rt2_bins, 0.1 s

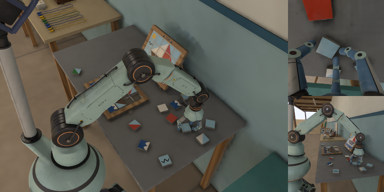R 449 -328 22, 0 -1 -100, 76 -65 0, 50, tips 0 -64 147, 15 9 146, -15 9 146. Base. Camera -298 -577 1074, 54 40 -74, 60 -80 1

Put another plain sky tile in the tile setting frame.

0 129 128 127 128 128 128 165 128 128 128 128 128 128 128 128 128 128 128 128
